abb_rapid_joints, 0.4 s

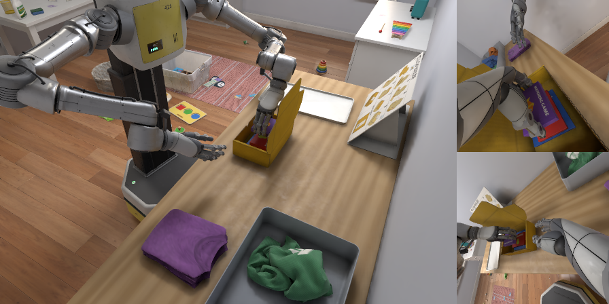R joints 62 82 -79 120 142 -22 37, 516 -185 947, -35 90 -26, 84 18 -51, 39, tips 26 88 116, 34 139 119, 6 148 126, -22 140 120. L joints 44 42 -45 112 73 -69 -16, 583 82 860, 0 0 -100, -18 98 0, 94, tips 9 6 133, 25 -104 135, 7 -104 135, -11 -104 132. Torso joints 703. Base. Camera 1130 -756 1633, -48 55 -68, 75 66 0
T_ROB_R: MoveAbsJ [61.7,82.2,-79.5,119.8,142.2,-22.1,37.3], vmax, fine, tool0;
T_ROB_R: g_MoveTo 39.2;
T_ROB_R: Set_thumb [26.3,88.0,115.9];
T_ROB_R: Set_index [34.4,138.7,119.4];
T_ROB_R: Set_middle [5.8,148.1,126.1];
T_ROB_R: Set_ring [-22.2,139.6,120.1];
T_ROB_L: MoveAbsJ [44.0,42.2,-45.3,111.9,73.2,-68.8,-16.3], vmax, fine, tool0;
T_ROB_L: g_MoveTo 94.2;
T_ROB_L: Set_thumb [9.3,6.3,133.3];
T_ROB_L: Set_index [25.0,-103.8,135.3];
T_ROB_L: Set_middle [6.7,-104.5,135.1];
T_ROB_L: Set_ring [-11.2,-104.4,131.5];
Set_torso [702.5];
Set_base [0.0,0.0,0.0];

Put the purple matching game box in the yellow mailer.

T_ROB_R: g_MoveTo 38.9;
T_ROB_R: Set_thumb [26.4,88.3,115.6];
T_ROB_R: Set_index [34.2,137.9,119.7];
T_ROB_R: Set_middle [5.8,147.5,126.2];
T_ROB_L: MoveAbsJ [41.7,40.5,-47.1,108.0,71.1,-65.8,-20.0], vmax, fine, tool0;
T_ROB_L: g_MoveTo 79.1;
T_ROB_L: Set_thumb [6.3,-15.7,135.3];
T_ROB_L: Set_index [24.5,-90.3,136.4];
T_ROB_L: Set_middle [6.6,-98.2,135.1];
T_ROB_L: Set_ring [-11.2,-100.4,131.4];
Set_base [-0.1,0.1,0.0];
